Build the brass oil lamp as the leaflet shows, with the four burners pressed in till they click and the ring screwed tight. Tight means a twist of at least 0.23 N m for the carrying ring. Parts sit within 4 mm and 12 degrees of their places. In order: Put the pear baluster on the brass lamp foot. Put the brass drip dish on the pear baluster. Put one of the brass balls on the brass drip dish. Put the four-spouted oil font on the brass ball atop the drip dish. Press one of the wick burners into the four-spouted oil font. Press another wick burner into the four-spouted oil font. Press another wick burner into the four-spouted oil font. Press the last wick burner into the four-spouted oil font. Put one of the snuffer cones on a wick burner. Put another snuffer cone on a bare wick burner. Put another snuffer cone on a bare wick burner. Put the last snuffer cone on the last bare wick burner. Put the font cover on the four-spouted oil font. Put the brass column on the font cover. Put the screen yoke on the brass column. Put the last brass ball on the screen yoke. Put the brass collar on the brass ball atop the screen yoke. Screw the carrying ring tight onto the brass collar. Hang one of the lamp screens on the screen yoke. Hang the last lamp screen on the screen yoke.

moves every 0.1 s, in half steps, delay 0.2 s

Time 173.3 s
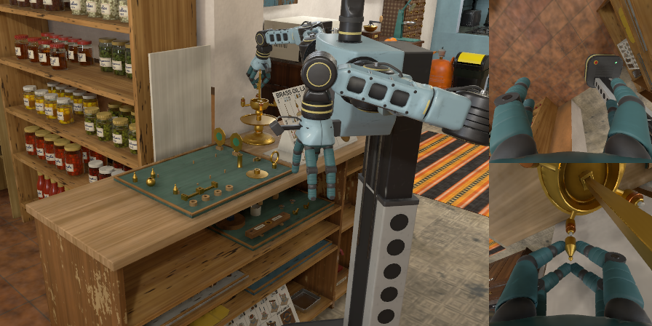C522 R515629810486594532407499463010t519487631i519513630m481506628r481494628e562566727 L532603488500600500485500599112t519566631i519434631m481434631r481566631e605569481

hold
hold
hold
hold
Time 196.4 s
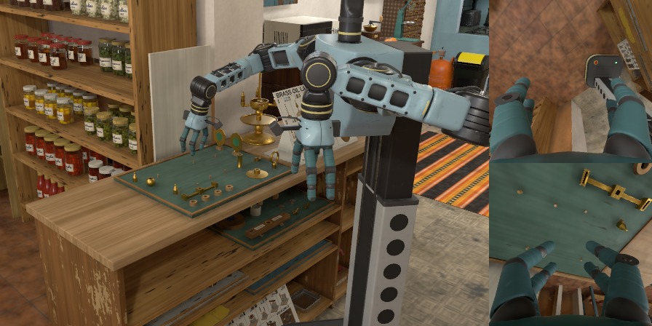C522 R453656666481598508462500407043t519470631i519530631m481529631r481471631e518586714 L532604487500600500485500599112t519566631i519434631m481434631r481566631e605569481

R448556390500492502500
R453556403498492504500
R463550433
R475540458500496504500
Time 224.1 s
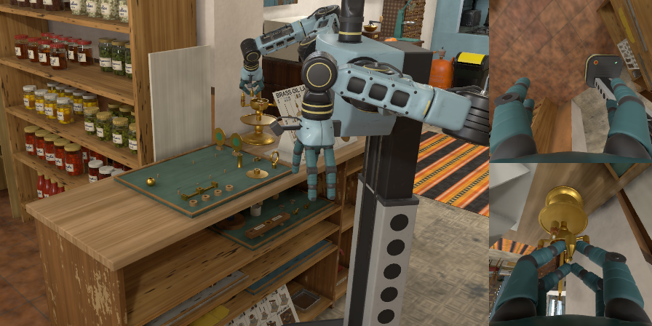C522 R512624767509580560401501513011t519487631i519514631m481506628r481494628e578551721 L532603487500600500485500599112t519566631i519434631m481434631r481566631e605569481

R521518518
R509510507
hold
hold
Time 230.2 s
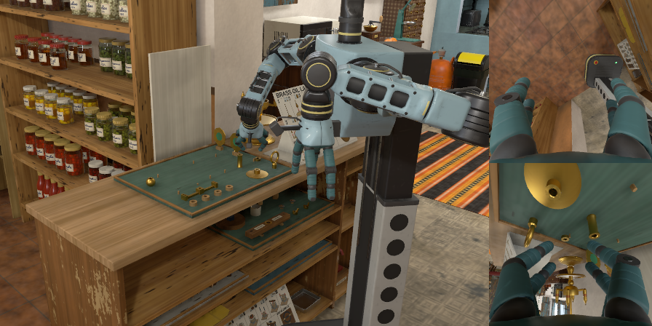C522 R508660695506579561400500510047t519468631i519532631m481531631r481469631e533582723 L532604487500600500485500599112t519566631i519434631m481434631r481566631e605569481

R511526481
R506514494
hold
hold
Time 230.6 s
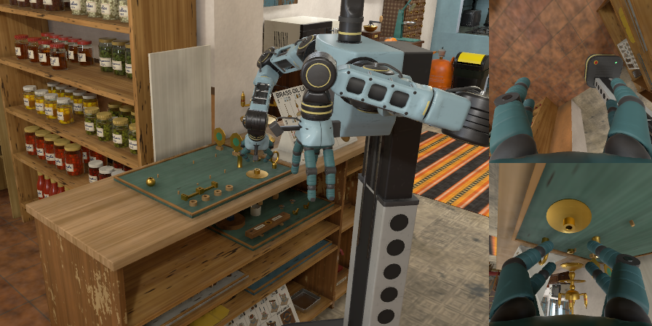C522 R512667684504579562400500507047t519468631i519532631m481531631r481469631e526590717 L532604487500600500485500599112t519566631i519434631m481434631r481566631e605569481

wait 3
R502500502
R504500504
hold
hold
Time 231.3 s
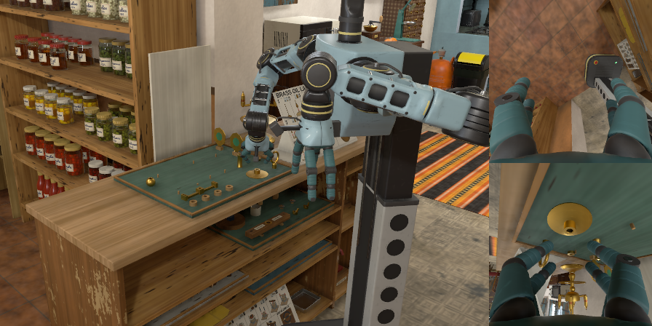C522 R512667684504579561400500507047t519468631i519532631m481531631r481469631e526590717 L532604487500600500485500599112t519566631i519434631m481434631r481566631e605569481

hold
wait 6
R500514504t500505500i500495500m500495500r500505500
R501530508500498500500
R501544512t500505500i500495500
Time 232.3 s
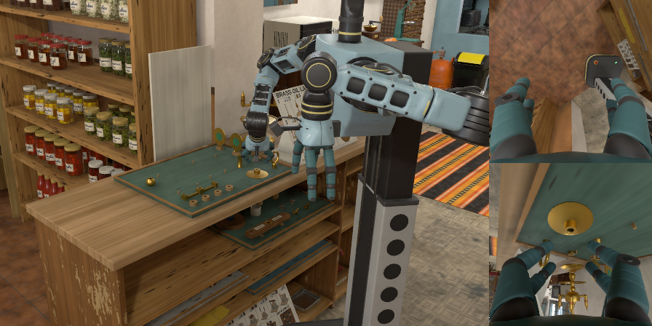C522 R512667685504579561400500507047t519468631i519531631m481531631r481469631e526590718 L532604487500600500485500599112t519566631i519434631m481434631r481566631e605569481

R501550514t500504500i500495500m500496500r500504500
R501542512t500508498i500488497m500489498r500511498
R503530508t500502500i500498500m500497500r500502500
R502516506t500509498i500486496m500487497r500513497
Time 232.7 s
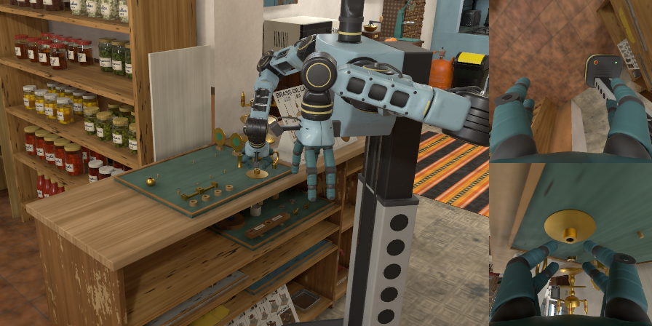C522 R512674686504579562400500506034t519475631i519525631m481526631r481474631e526592717 L532604487500600500485500599112t519566631i519434631m481434631r481566631e605569481

Rt500498501i500504501m500503501r500497501
hold
Ri500508502
R502500500i500503501
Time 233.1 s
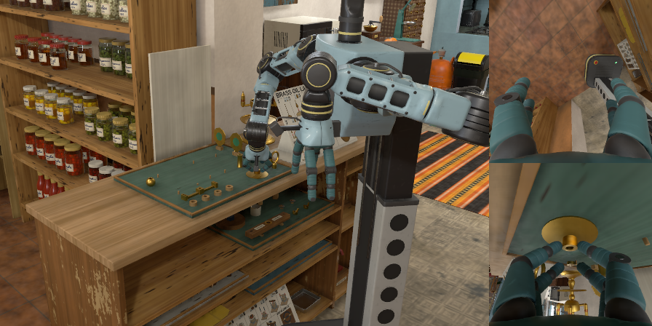C522 R512677687504579561400500506027t519478631i519521630m481521630r481479630e526593716 L532604487500600500485500599112t519566631i519434631m481434631r481566631e605569481

Ri500501500
Rt500511500i500488500m500489500r500511500
Rt500503499i500494499m500495499r500505499
Rt500503500i500496500m500497500r500503500
Rm500495500r500505500
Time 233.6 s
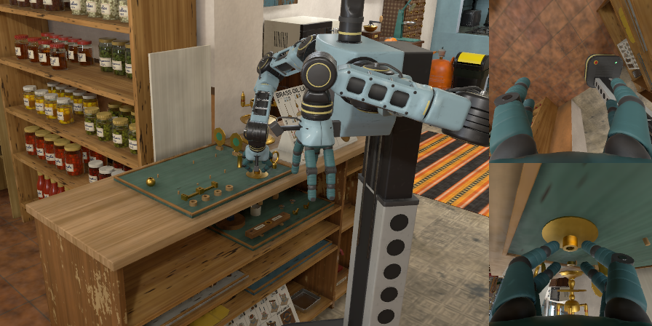C522 R512677687504579561400500506021t519482631i519519631m481519631r481481631e526593716 L532604487500600500485500599112t519566631i519434631m481434631r481566631e605569481

Rt500499500m500496500r500504500
Rt500499500m500496500r500504500
Rt500504499i500494498m500496499r500504499
Rt500510497i500486495m500489496r500511496
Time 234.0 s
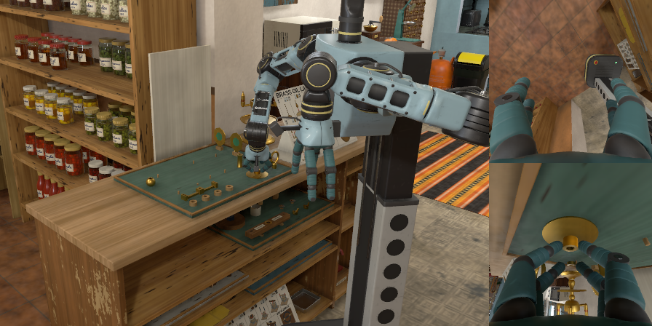C522 R512677687504579561400500506022t519481631i519519631m481514631r481486631e526593716 L532604487500600500485500599112t519566631i519434631m481434631r481566631e605569481

Rt500514495i500479491m500483492r500517492
Rt500513495i500479491m500485492r500515492
Rt500514495i500478491m500488494r500512494
hold
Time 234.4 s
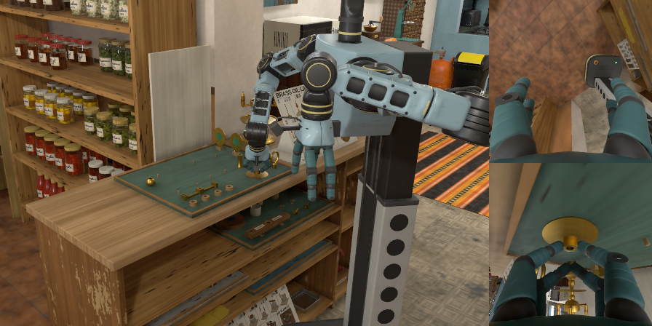C522 R512677687504579561400500506016t519484630i519516631m481506628r481494628e526593716 L532604487500600500485500599112t519566631i519434631m481434631r481566631e605569481

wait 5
R502496502
R502490502
R502482502
R500474500
R500464500
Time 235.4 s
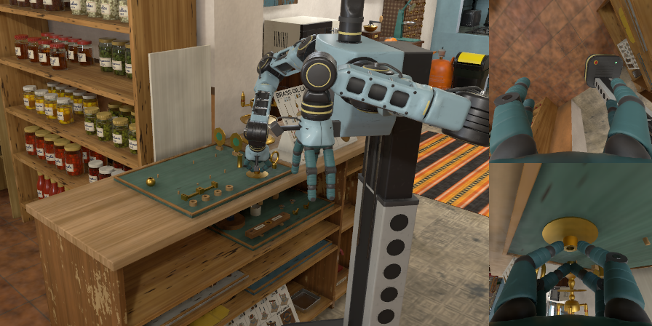C522 R512676687504579561400500506016t519484630i519516631m481506628r481494628e526593716 L532604487500600500485500599112t519566631i519434631m481434631r481566631e605569481

R500458500
R502454500
R502460502
R502468500
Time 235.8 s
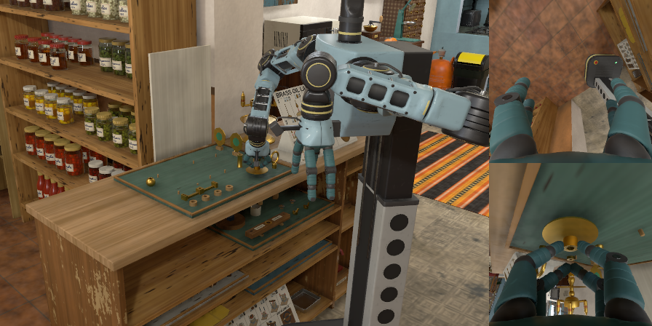C522 R512671687503579561400500506016t519484630i519516631m481506628r481494628e527589718 L532604487500600500485500599112t519566631i519434631m481434631r481566631e605569481

R502478502
hold
hold
hold
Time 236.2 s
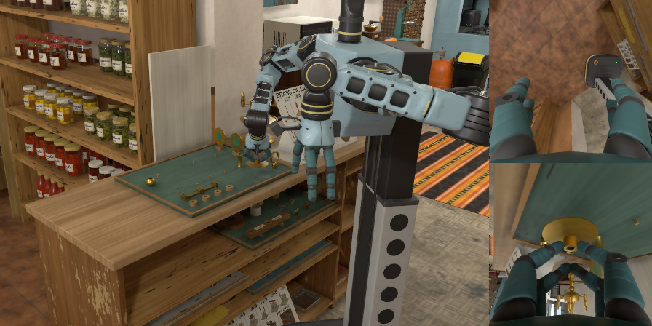C522 R512666687503579561400500506016t519484630i519516631m481506628r481494628e528588719 L532604487500600500485500599112t519566631i519434631m481434631r481566631e605569481

hold
R488484507
R473470516
R446460536
R424460558
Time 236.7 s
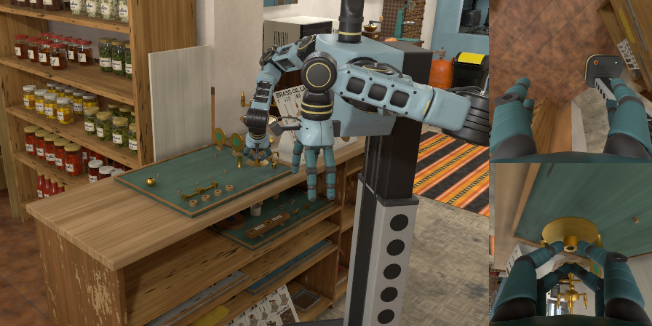C522 R511664688504579561400500506016t519484630i519516631m481506628r481494628e529586720 L532604487500600500485500599112t519566631i519434631m481434631r481566631e605569481

R407460577
R406458591
R415452598
R428442606
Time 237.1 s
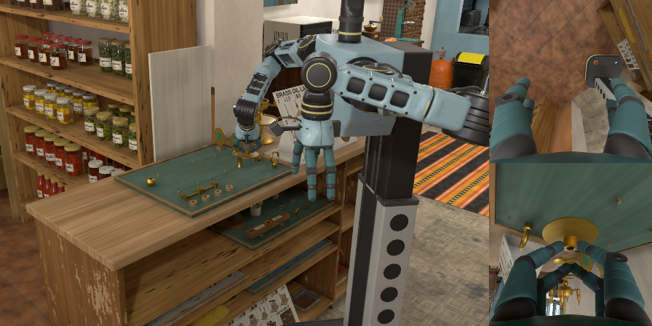C522 R499658697504579561400500506016t519484630i519516631m481506628r481494628e532580723 L532604487500600500485500599112t519566631i519434631m481434631r481566631e605569481

R448430608500500502500
R466420611
R484412609
R498406608500500502500e581450514
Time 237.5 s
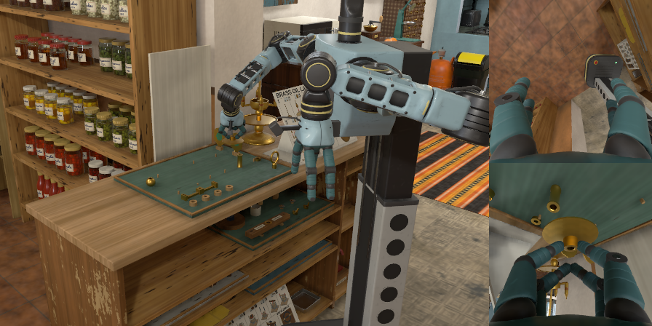C522 R488649714504579561400501506016t519484630i519516631m481506628r481494628e540572726 L532604487500600500485500599112t519566631i519434631m481434631r481566631e605569481

R512404605e589458510
R522402603500500502500e590460503
R529404600500500502500e586464498
R533404600t500512495i500477489
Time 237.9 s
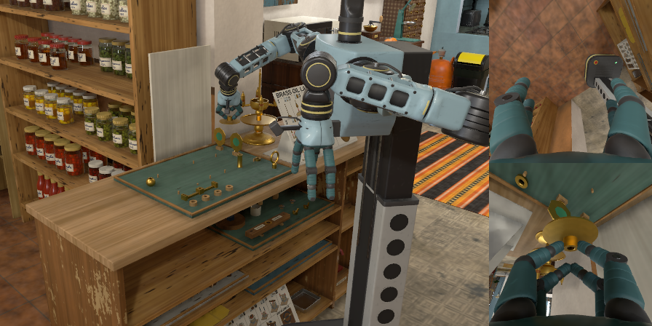C522 R487637729504580561400500506016t519484630i519516631m481506628r481494628e549566727 L532604487500600500485500599112t519566631i519434631m481434631r481566631e605569481

R536404602
R536404604
R536408604500500500500
R534410606
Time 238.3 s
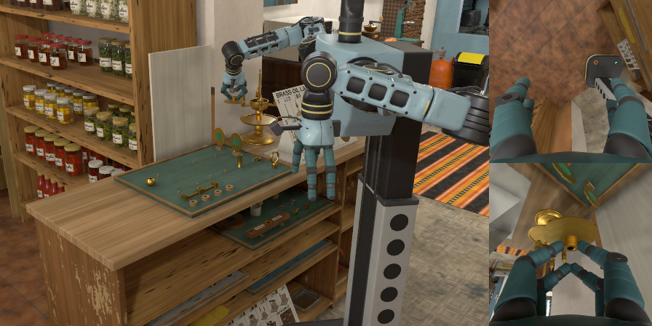C522 R492621745503580560400499506016t519484630i519516631m481506628r481494628e563561726 L532603487500600500485500599112t519566631i519434631m481434631r481566631e605569481

R532416610
R528420614e522498494
R525428621
R521438623500500502500
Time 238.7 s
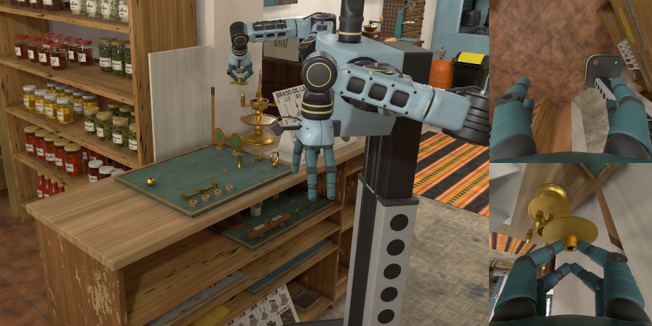C522 R497607762503580560400499506016t519484630i519516631m481506628r481494628e571557724 L532603487500600500485500599112t519566631i519434631m481434631r481566631e605569481

R521456617
R520474603
R521492573
R521504545
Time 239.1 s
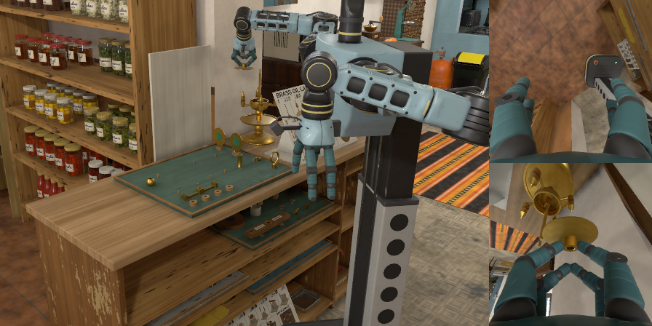C522 R501597782502581559400499506016t519484630i519516631m481506628r481494628e571558725 L532603487500600500485500599112t519566631i519434631m481434631r481566631e605569481

R517508519
hold
hold
R502498498
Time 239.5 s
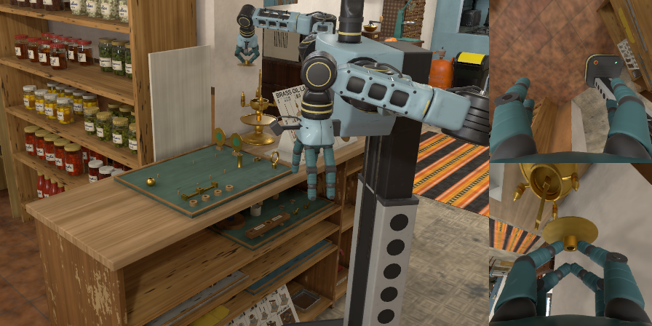C522 R504597792502581559400499506016t519484630i519516631m481506628r481494628e571558725 L532603488500600500485500599112t519566631i519434631m481434631r481566631e605569481

hold
hold
hold
hold
R502496496
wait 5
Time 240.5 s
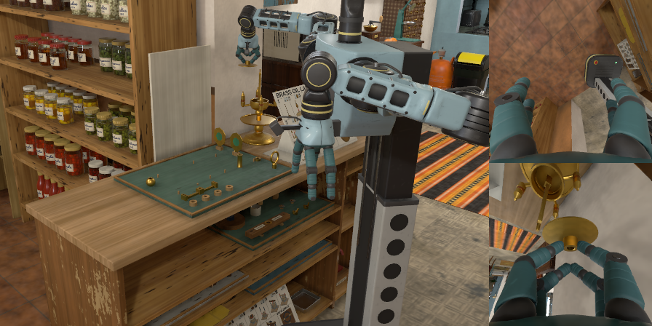C522 R504597792502580560400499506016t519484630i519516631m481506628r481494628e571558725 L532603488500600500485500599112t519566631i519434631m481434631r481566631e605569481

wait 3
R518498497
R536500495
R556502494
R568504495498502500500
R562502495
R548502496
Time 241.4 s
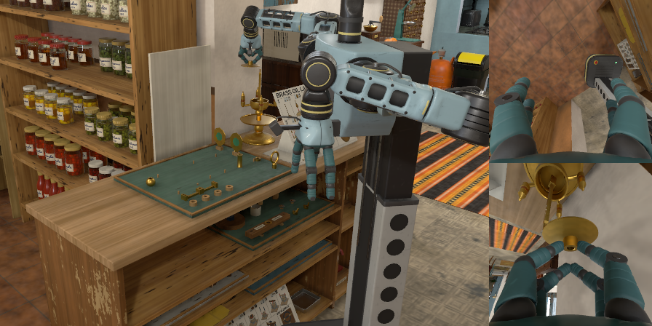C522 R510597791502580560400498506016t519484630i519516631m481506628r481494628e577557722 L532603488500600500485500599112t519566631i519434631m481434631r481566631e605569481

R528504496
R512506497
R504506498
R502508498
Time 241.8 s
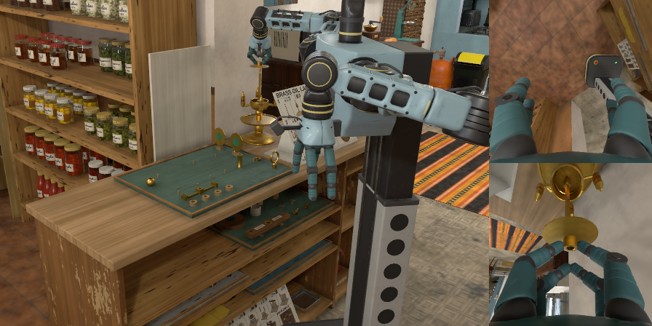C522 R517598791502581559400498507016t519484630i519516631m481506628r481494628e582556721 L532603487500600500485500599112t519566631i519434631m481434631r481566631e605569481

R502510498
R502512498
R500520498e500510502
R500530498
